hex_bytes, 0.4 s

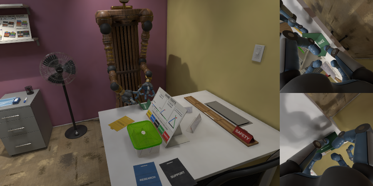R -77 772 1429, 66 74 17, 67 -67 31, 15, tips 0 0 178, 34 0 132, 0 35 132, -34 0 132. L 22 771 1521, -16 69 -71, -23 67 71, 15, tips 0 1 179, 34 0 132, 0 -34 132, -34 0 132. Base. Camera 814, -2 42 91, 100 5 0

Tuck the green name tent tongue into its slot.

7B47F57FE83978B9E0EBE80080080080080080080080080080080080069B77D7538078C0823EC2800800800800800800800800800800800800800800800
